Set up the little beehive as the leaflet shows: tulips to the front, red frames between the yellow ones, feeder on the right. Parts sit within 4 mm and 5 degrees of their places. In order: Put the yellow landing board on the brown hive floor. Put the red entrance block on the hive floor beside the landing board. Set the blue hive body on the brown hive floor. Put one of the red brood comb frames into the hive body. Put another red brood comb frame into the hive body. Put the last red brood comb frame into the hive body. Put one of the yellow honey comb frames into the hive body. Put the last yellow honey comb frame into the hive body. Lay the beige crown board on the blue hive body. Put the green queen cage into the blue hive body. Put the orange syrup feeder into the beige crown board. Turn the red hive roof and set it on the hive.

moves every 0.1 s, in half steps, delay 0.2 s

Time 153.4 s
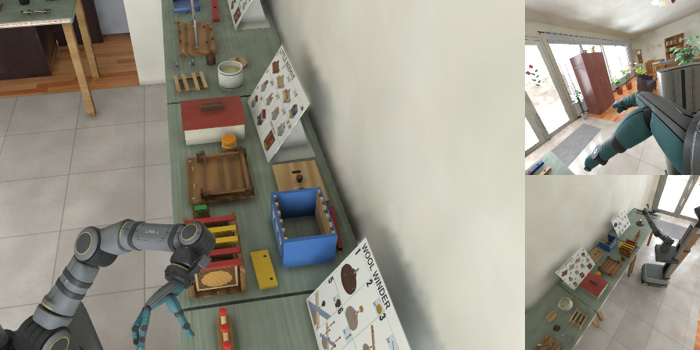C543 R453731384524545414406487467081t513490603i518589604m503590605e399749456

hold
Rm500499500
Ri498500500m500484499
Ri496500500m500463488
Ri496500500m501453468
Ri497500500m502465463
Rm501485474
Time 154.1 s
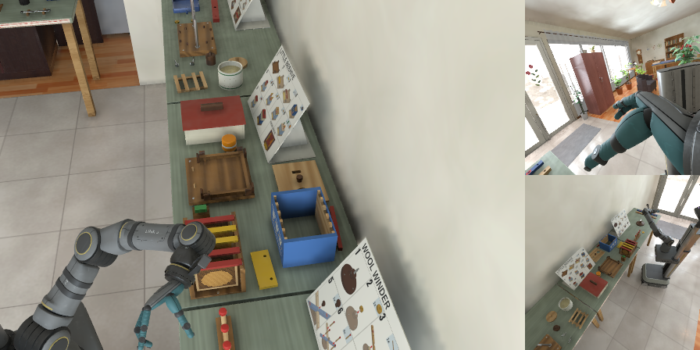C543 R453731384524545414406487467068t513490603i514589604m504552592e399749456

Rm501496489
Rm500499495
Rm500500496
R501496499
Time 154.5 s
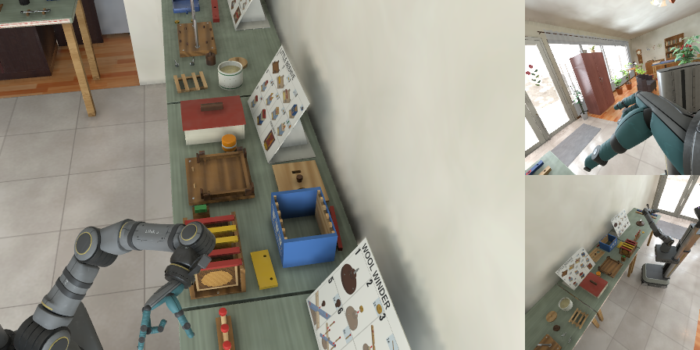C543 R453731384524545414406487467061t513489603i513589604m505536566e399749456

R501486499e500486500
R501470499e500470500
R500452500e500454500
R500438500e501446496
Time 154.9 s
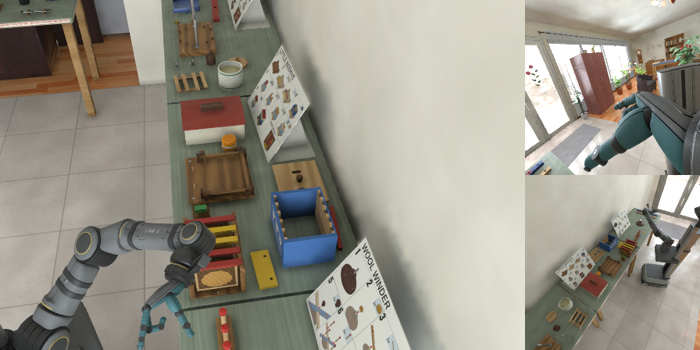C543 R453729384524545414406487467061t513489603i513589604m505537563e399748456

R500436500e502444494
R501440499e501446496
R501446499e501448499
R501450499e500450503
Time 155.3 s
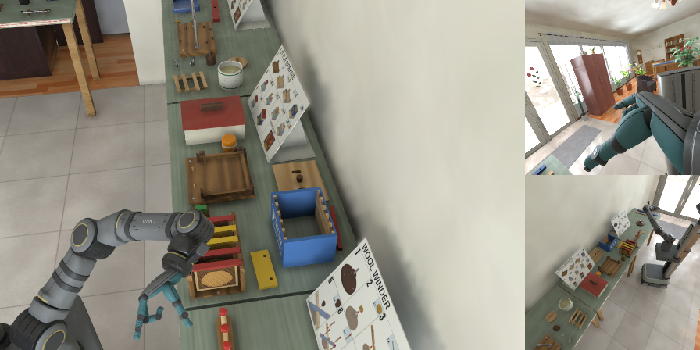C543 R453719384524545414406487467061t513489603i513589604m505537563e399739455

R500448500e500448503
R501446501e499446501
R501446501e500444500
R501446499e500444500
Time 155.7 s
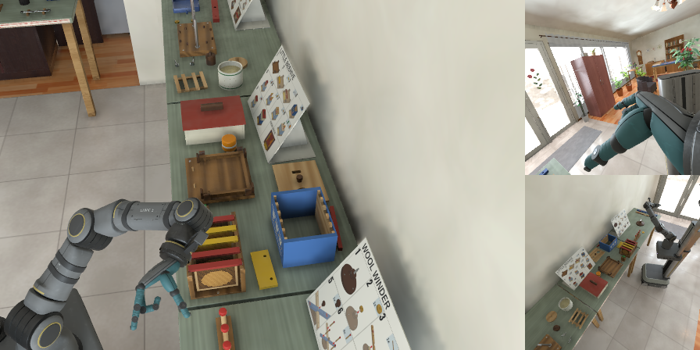C543 R453710384524545414406487467061t513489603i513589604m505537563e399730456

R501446499e500446500
R501454499e499448504
R501466499e498458506
hold
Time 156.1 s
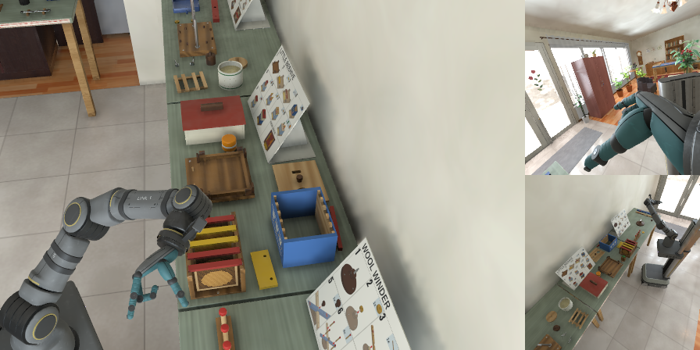C543 R453701384524545414406487467061t513489603i513589604m505537563e399721456

hold
hold
hold
B501501497
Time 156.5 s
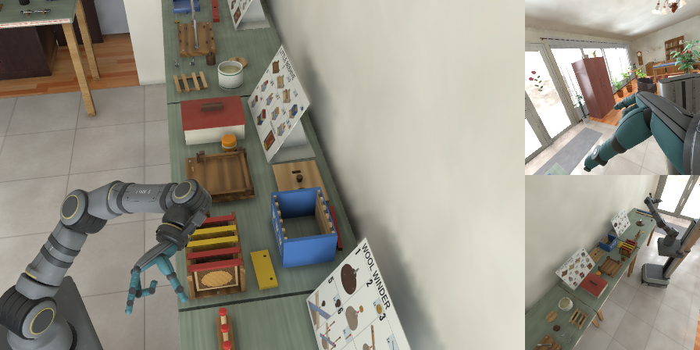C543 R453699384524545414406487467061t513489603i513589604m505537563e399718456

B505506487
R501500501 B512515472
B520523456
B525528443
B529532434
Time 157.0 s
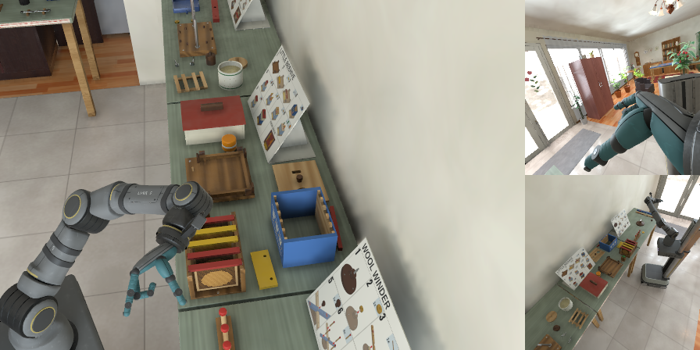C543 R452699382519546413405487472061t513489603i513589604m505537563e404718460

B531533431
B530533433
B527530439
B522524450
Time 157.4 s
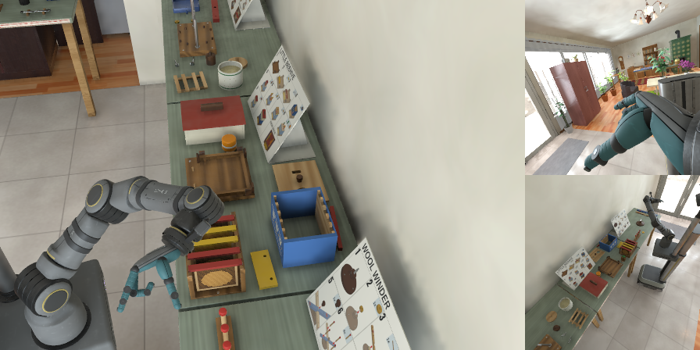C543 R450699383502545411401487491061t513489603i513589604m505537563e417718467

B515517465
B507509482
hold
hold
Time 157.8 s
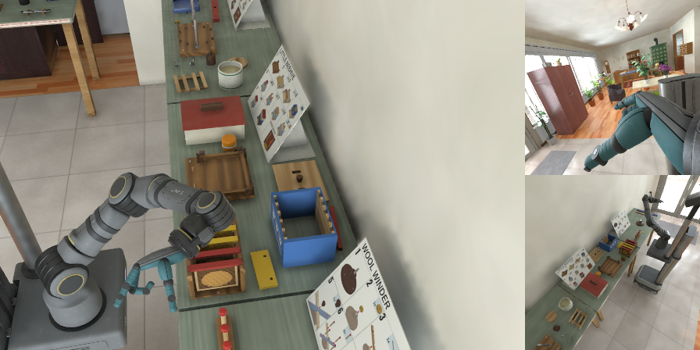C543 R448699383490545411401487504061t513489603i513589604m505537563e425718470

hold
hold
hold
R505506497504498501500
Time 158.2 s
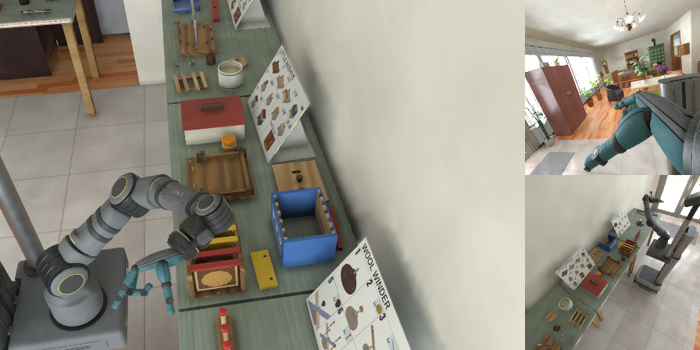C543 R448699382490545411401487504061t513489603i513589604m505537563e425718470

R514522493514492505500
R526544491526484510500e503502497
R540568490541474514500e504504498
R555594492554464521500e505504497
